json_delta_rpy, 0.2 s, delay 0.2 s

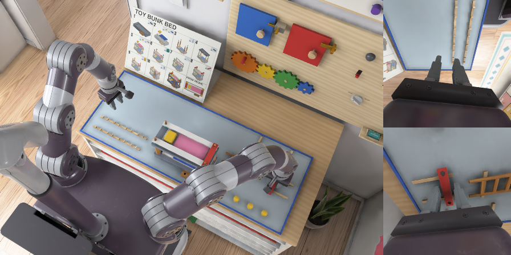R 443 -447 732, 0 0 -100, 0 100 0, 34. L 399 247 869, 0 0 -100, -98 18 0, 30. Base. Camera -105 -379 2188, 38 21 -90, 47 -88 -1

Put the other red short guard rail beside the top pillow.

{"right": {"position": {"x": 0.6, "y": -0.4, "z": 0.6}, "rotation": {"roll": 0.1, "pitch": 0.1, "yaw": 0.5}, "grip": 0.10}}
